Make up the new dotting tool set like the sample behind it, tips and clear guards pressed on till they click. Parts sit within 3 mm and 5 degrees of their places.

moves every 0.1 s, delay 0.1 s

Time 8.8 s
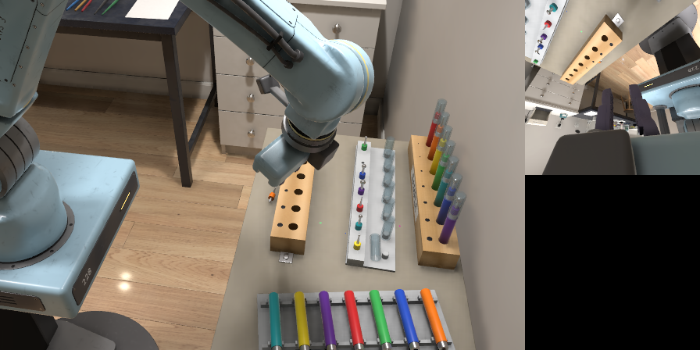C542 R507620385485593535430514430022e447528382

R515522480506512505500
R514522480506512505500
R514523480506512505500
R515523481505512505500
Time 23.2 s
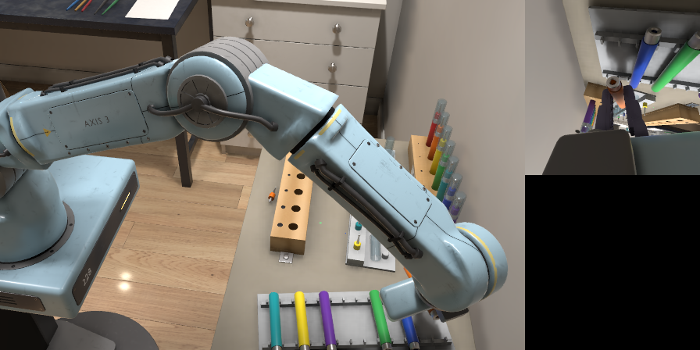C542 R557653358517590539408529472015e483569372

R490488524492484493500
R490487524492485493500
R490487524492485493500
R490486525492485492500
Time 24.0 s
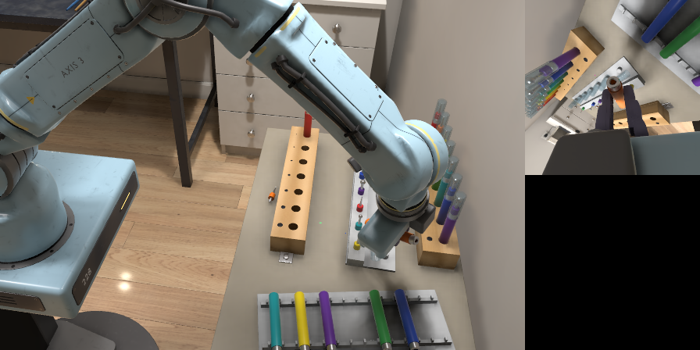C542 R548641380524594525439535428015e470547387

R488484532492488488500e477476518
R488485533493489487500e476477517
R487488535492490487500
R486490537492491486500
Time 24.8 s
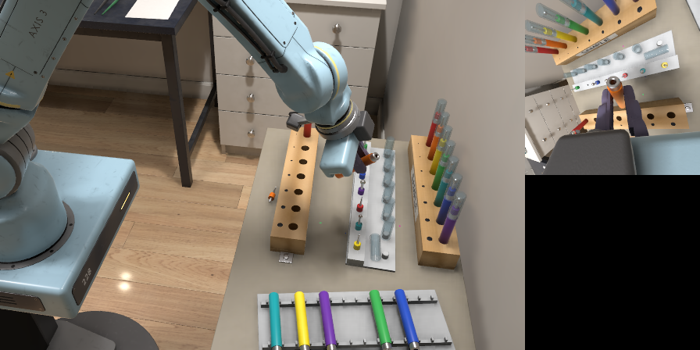C542 R536633411555583511475529408015e452532400

R484508541489504485500
R485508539489506486500
R486509536489508487500e495511550
R486508534489510488500e495515552
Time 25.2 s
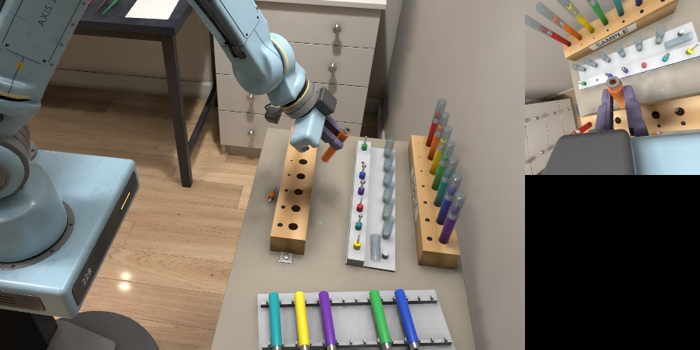C542 R530636426570571496474520405015e450533414

R486508532488511489500e492518554
R486507531488511490500e491521553
R487507528489511492500e491522547
R488506525490510493500e491522540
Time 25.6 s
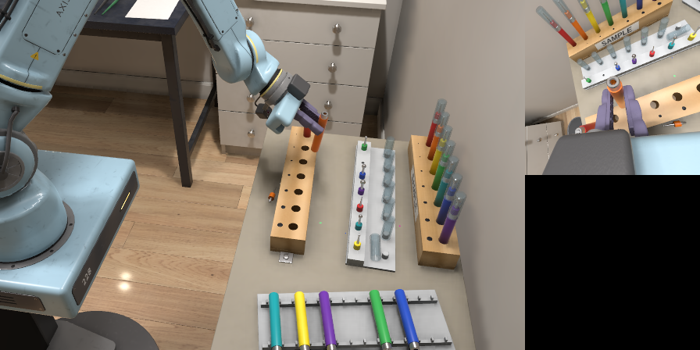C542 R524639440578556473462508408015e447540436

R491505519492508495500
R494503513495506497500
R497501506497503499500
hold
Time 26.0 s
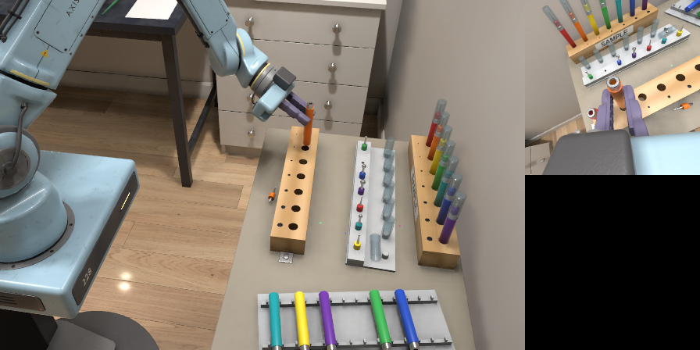C542 R520641449578546457452501412015e444548450

hold
hold
hold
R499504499
R499507499
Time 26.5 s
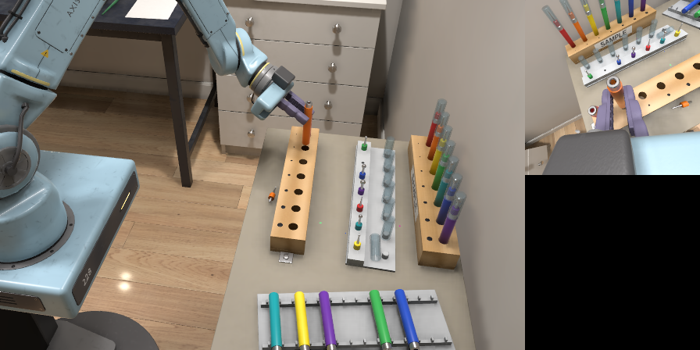C542 R520641449578545456451500413015e444549451

R499508499
R500507499
R500509500
R500512500
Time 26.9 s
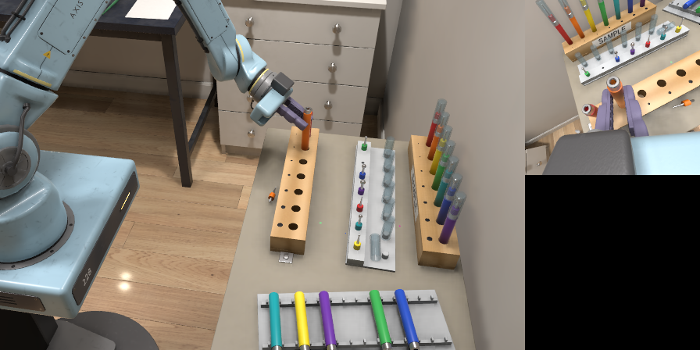C542 R520645449578545456451500413015e445551452

R500514500
R500514500
R500511500
R499508500
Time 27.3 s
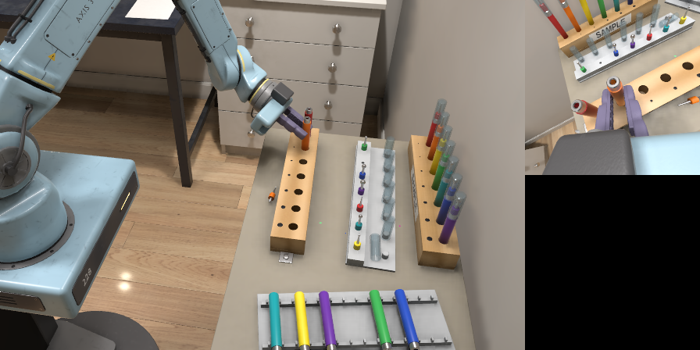C542 R520650449578545456451500413015e447555454

hold
hold
hold
R500500501500500500510
R501500502500500500509
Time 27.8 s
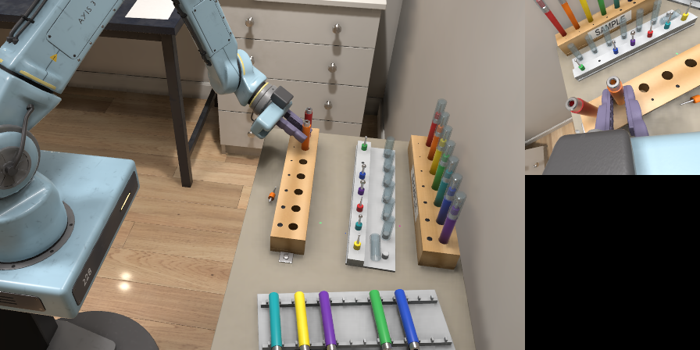C542 R520651449578545456451500413015e447556455

R501500502
hold
hold
hold
hold
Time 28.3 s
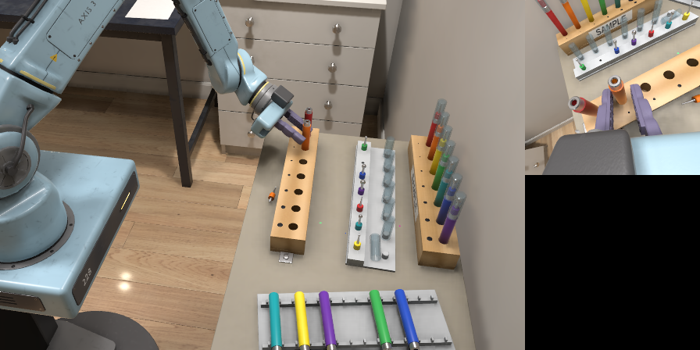C542 R520651450578545456451500413024e447556456

hold
R492496504
R484491508
R474484511502499501500
R471481508504499502500
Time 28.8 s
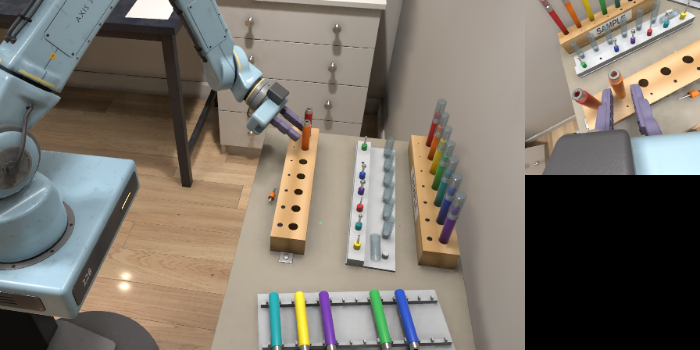C542 R515649452578545457451500413024e442552455

R476483495509498505500
R488490480513497508500
R497494468515496510500
R501496465515496511500
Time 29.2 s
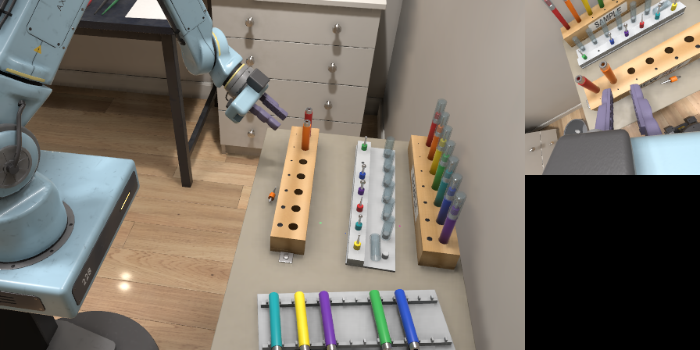C542 R507643448575558468454510412024e439539442

R503497463515497512500
R504498463515497512500
R503498463515498512500
R503497462514499513500
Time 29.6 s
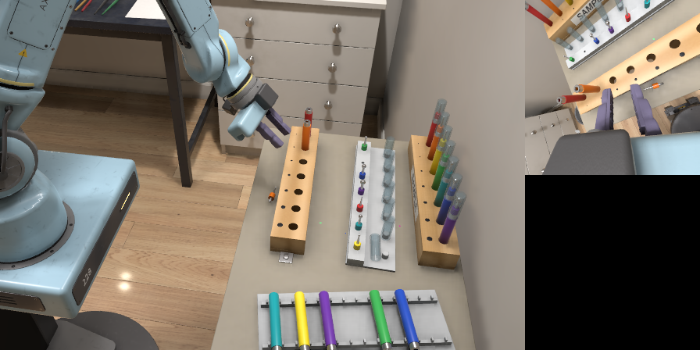C542 R508642432564575487456522413024e442530421

R503497462513500513500
R503498462513500514500
R502499463514501514500
R502500462514503514500
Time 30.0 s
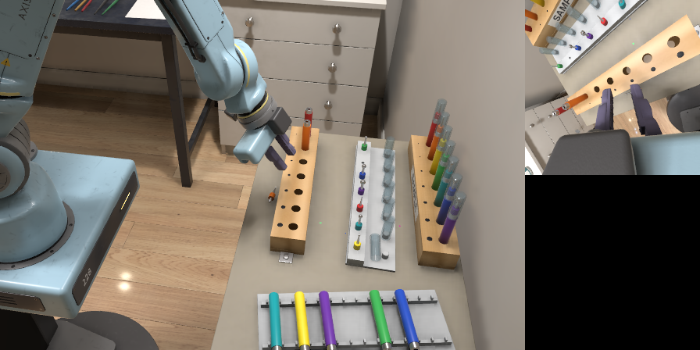C542 R509641418550586501451530418024e443527406

R502503462513504513500
R502505464512505513500
R502507464513506514500
R502509465513507513500
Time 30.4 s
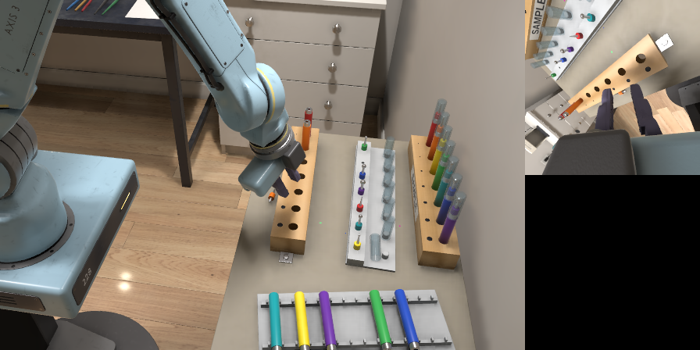C542 R509642400531593519438535429024e448529388

R502510465512508513500
R502511466512508512500
R502512467512509512500
R502512467512510511500
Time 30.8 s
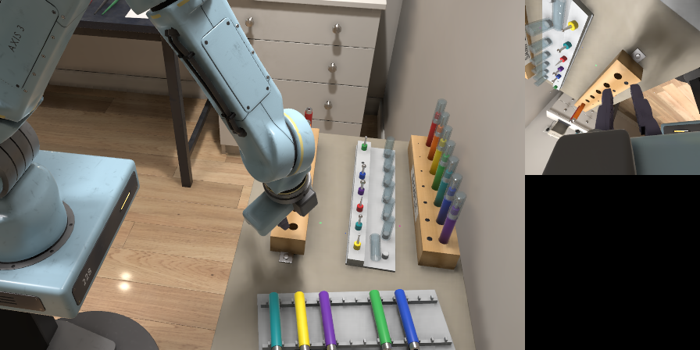C542 R510647385517592534424534444024e456535377

R503511469513510511500
R503510470513510510500
R503510470512511510500
R503510470512511509500
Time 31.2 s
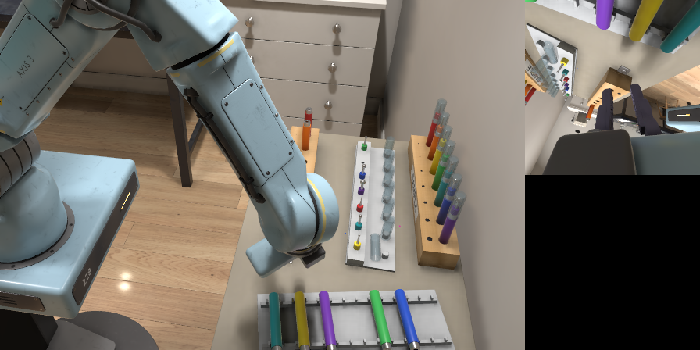C542 R511651371509586550412530464024e462544365

R503510470513511509500
R503510471513511509500
R503509474511511507500
R503508476510510506500
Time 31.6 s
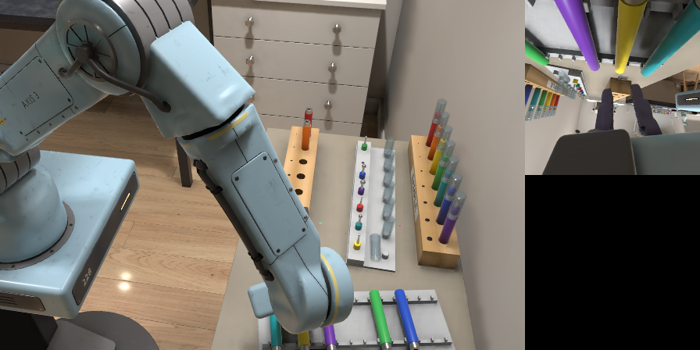C542 R513656359508577564404522484024e466554352

R502505482508507505500
R502504487506505503500
R501502494503503501500
hold
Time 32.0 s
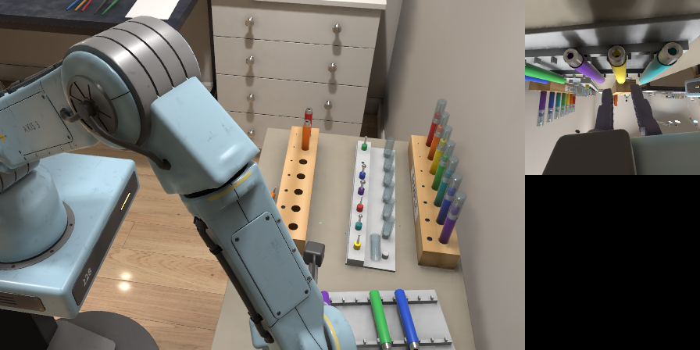C542 R514658352510570571402518496024e467560346

hold
hold
R500506499
R499511499
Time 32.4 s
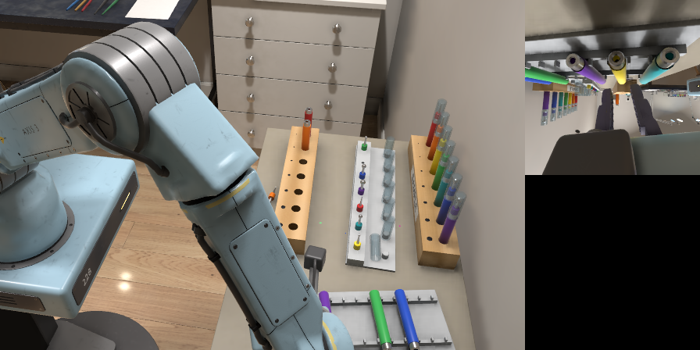C542 R514658351510570571402518497024e467560346

R499513499
R500512500
R501511500
R501509500
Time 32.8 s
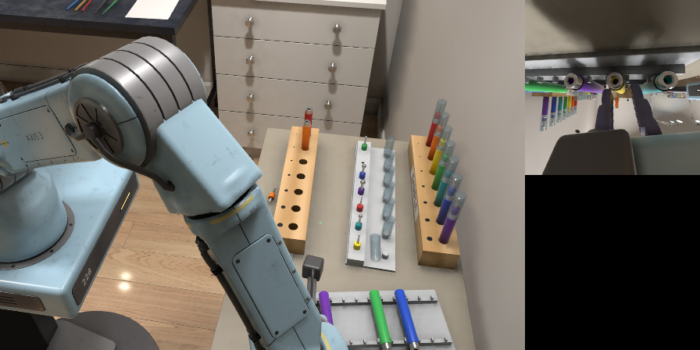C542 R513663351510570571402518497024e468563344

R500505500
R499502500
hold
R500500500500500500476
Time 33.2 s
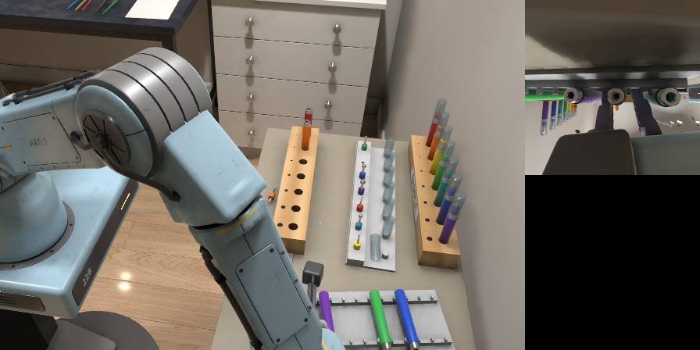C542 R513665351510570571402518497024e469565344

hold
hold
hold
hold
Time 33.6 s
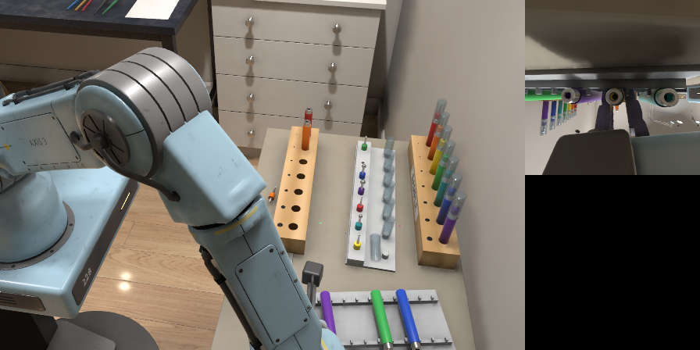C542 R513665351510570571402518497015e469565344

hold
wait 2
R498491500
R497481501499500500500
R497476509495497497500
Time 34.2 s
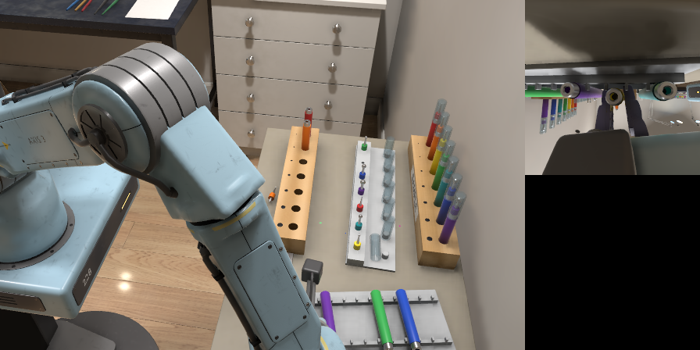C542 R513663351510570571402518497015e469564344

R499477520492495494500
R500479527489493493500
R501481529487492492500
R502482530486492492500e490470539
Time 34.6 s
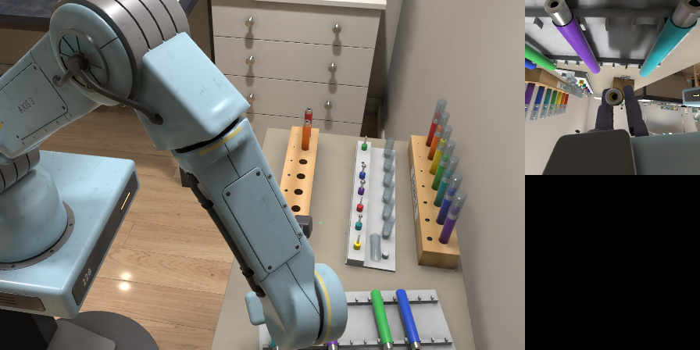C542 R512652361512580560405526484015e463548357

R501481531486492492500
R501481531486492492500
R502481530486492491500
R503481530486492491500
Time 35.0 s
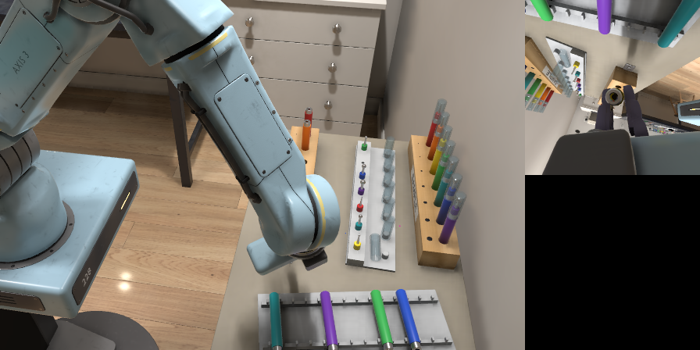C542 R513645373515588545411532468015e459539370

R502482531486492491500
R502485530486492492500
R502487530486492492500
R503490531486492491500
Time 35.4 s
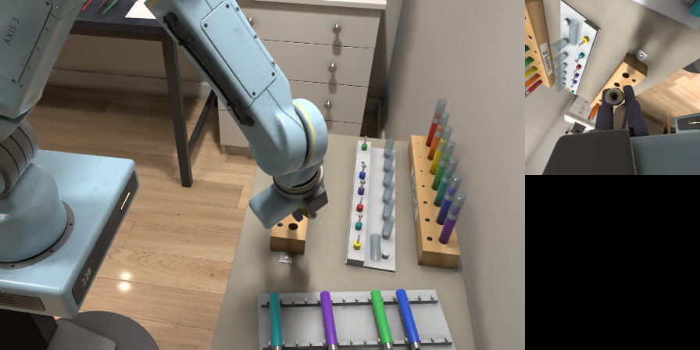C542 R514637388523594526421534448015e449529387

R502492531487492491500
R502496531487492491500
R502499531486493491500
R503502531486493491500
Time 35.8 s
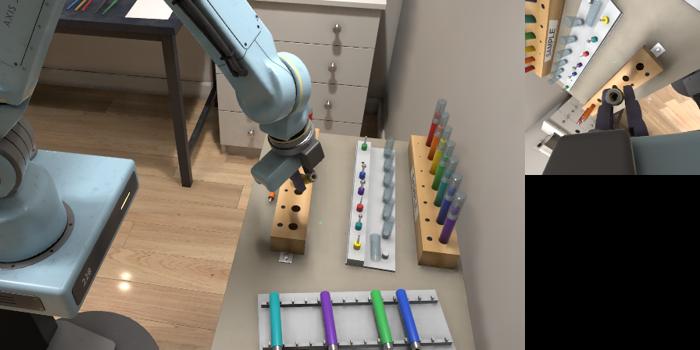C542 R515635399533594512432532435015e445527396

R503505531486492492500
R502507529486492492500
R502508529487493492500
R502509529488493492500
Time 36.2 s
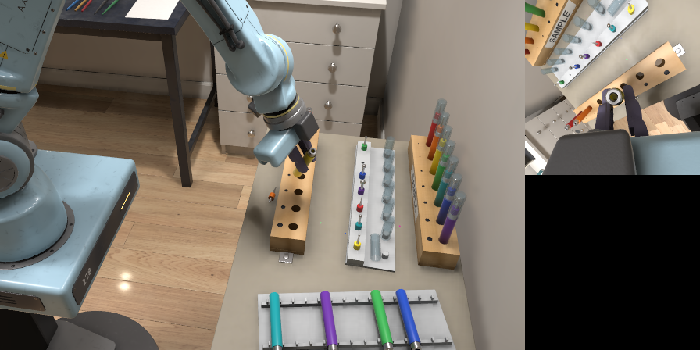C542 R516638412543590497444524421015e443528414

R502509529487493492500
R501508530487492492500
R502508531486492492500
R502509530486492492500
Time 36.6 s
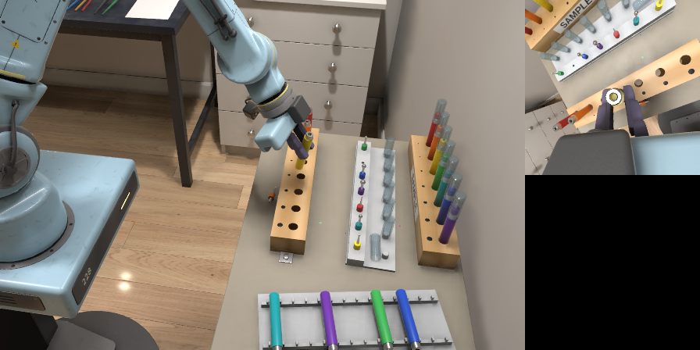C542 R518641426556581484457512411015e437539443

R502509531487492491500
R501507525489494493500
R501505518492496495500
R501503510496497497500
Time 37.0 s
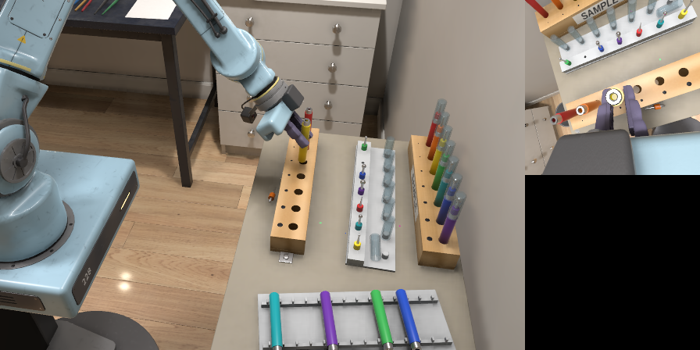C542 R518644437566572477466501406015e428551463

hold
hold
hold
hold
R500503501
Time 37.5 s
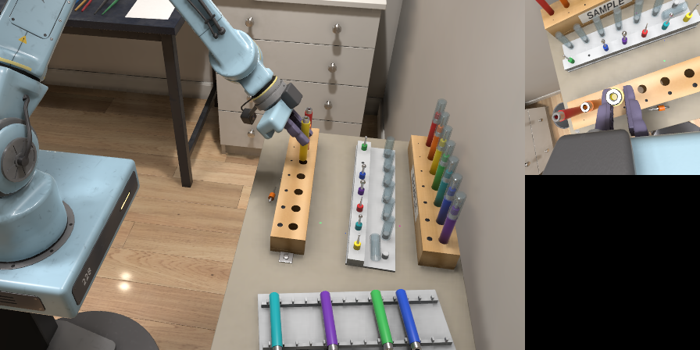C542 R519645438567571477467500405015e428552464

R500506501499500500500
R500506501
R500506500
R500509500
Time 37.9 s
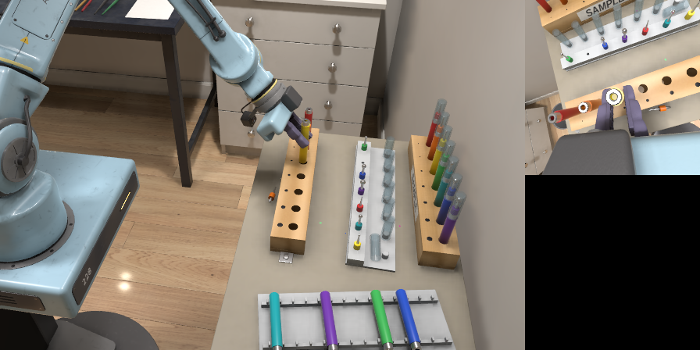C542 R519647439567570476467499405015e429554465

R500513500
R500513500
R500513500
R499510500
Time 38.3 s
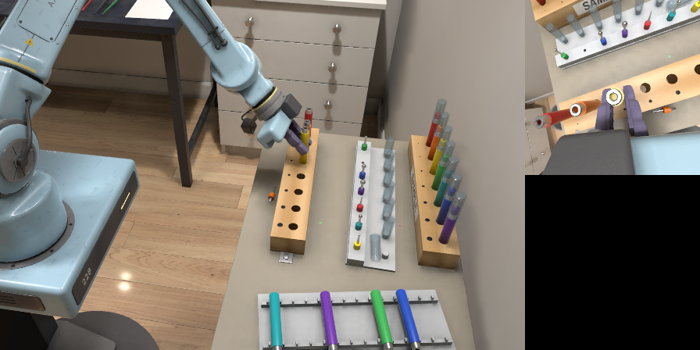C542 R519651439567570476467499405015e431556466

R500507500
hold
R500501500
hold
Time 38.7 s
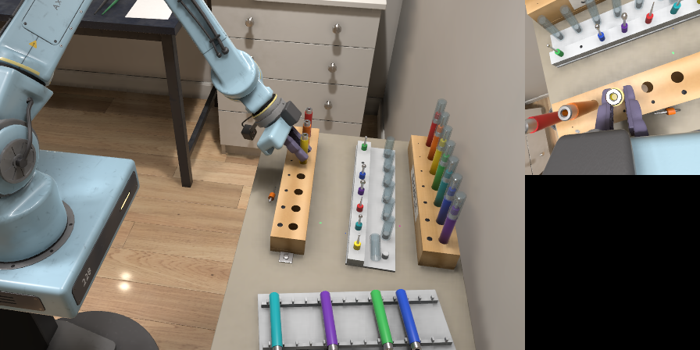C542 R519654438567570476467499405015e433558467

hold
R500500501500500500510
R500500502500500500509
R500500502
hold
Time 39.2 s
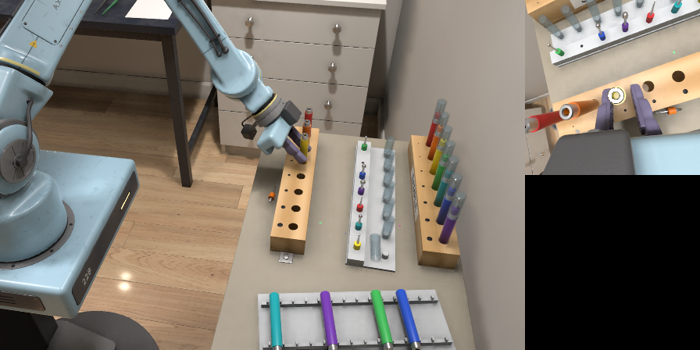C542 R519654439567570476467499405024e432559467

hold
hold
hold
R493493502
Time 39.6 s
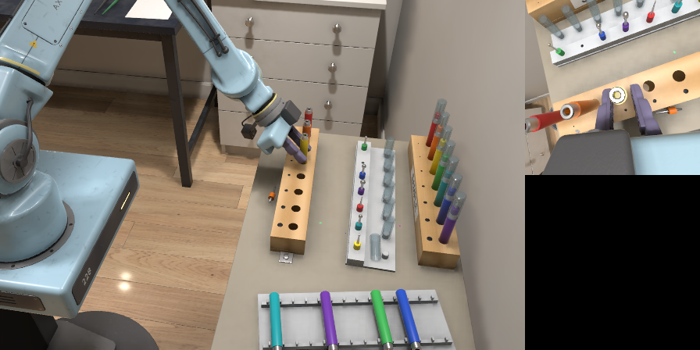C542 R519654439567570476467499405024e432559467

R485485505
R479476506
R478472504501501501500
R483468494505504504500
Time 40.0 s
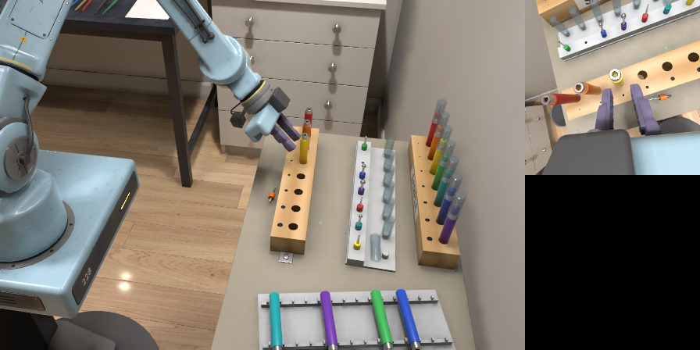C542 R512647441567571477467499405024e424554468

R491468483509507507500
R503474473512509509500
R510481469513509509500
R514486467513509510500
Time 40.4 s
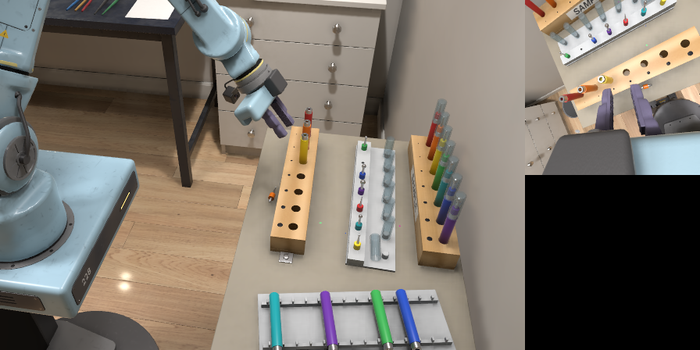C542 R510634431555582482455511411024e424536449

R513489468513510510500
R514494468513510510500
R513499468513509510500
R513503467513509510500
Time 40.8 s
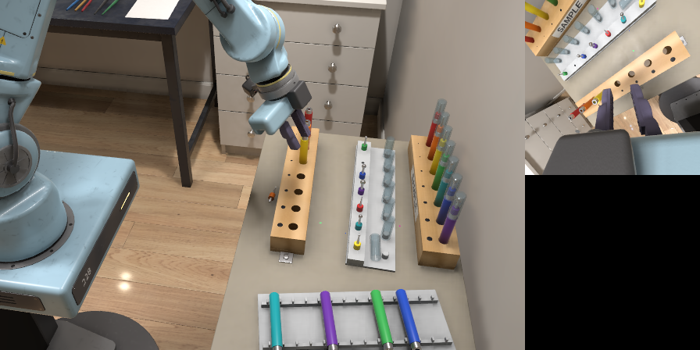C542 R515631419542590491442519420024e433531434

R513507468513509510500
R513512469513509510500
R513515467513509510500
R512515468513509510500e532514473
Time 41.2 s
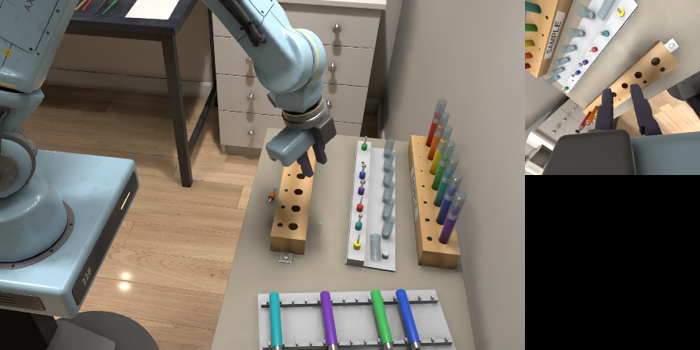C542 R521635405527596505429524434024e446531418

R512514468513510509500e531517475
R512515469513510509500
R513515468513509510500
R513515468514509510500
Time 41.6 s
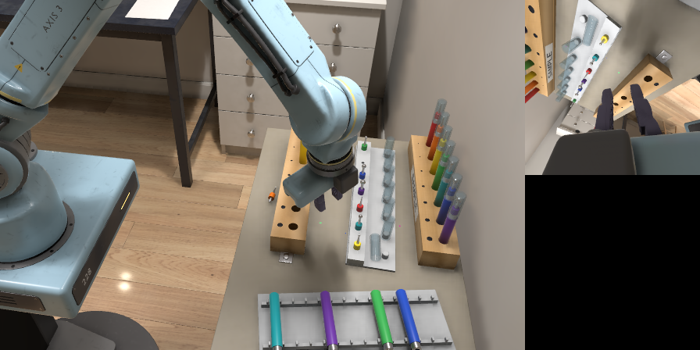C542 R527642390514596524416524452024e463541403

R513514468514509510500
R513514468513509510500
R513514468513509510500
R513513470513510509500
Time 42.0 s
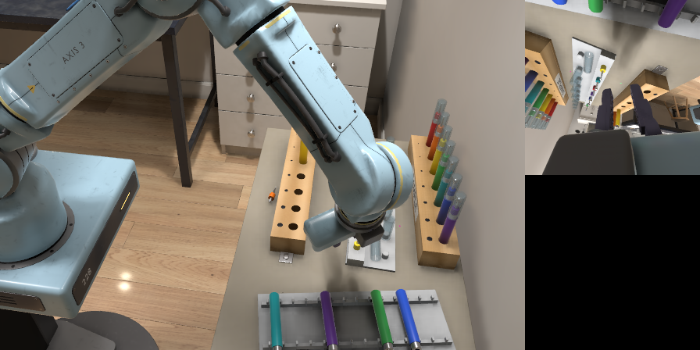C542 R532648377505592539408520466024e473550392

R513513469513510509500
R513513469513509510500
R514513469513509510500
R514513469513509509500
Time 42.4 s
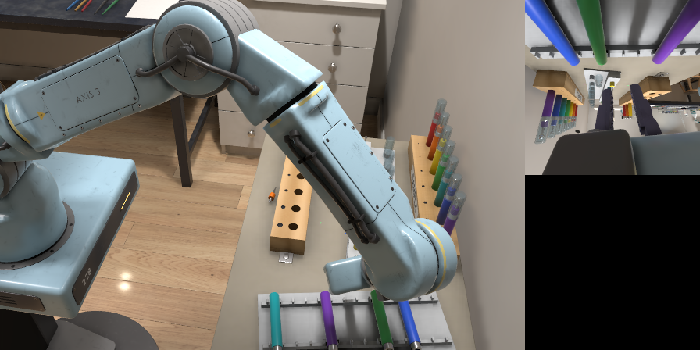C542 R539654362499581558402509485024e483569371

R512512471513509508500
R509509478510507506500
R507506485506505505500
R504503493
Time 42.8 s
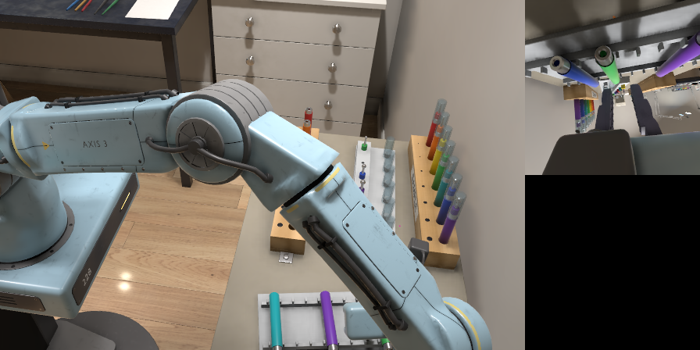C542 R543658353498572569400501495024e485581359

R501502498501501500500
hold
hold
R501505500
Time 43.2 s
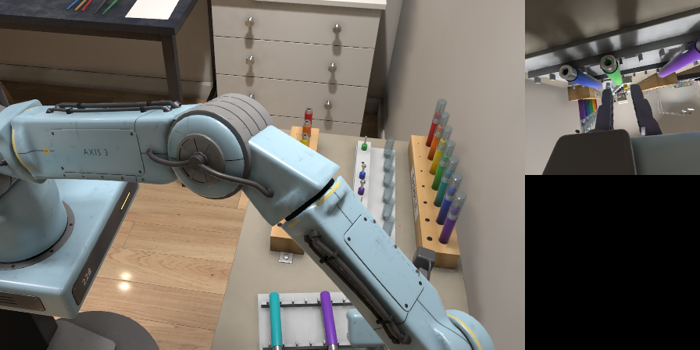C542 R543658352498571571400500497024e486585357

R502510500
R502513500
R501512501
R500511501
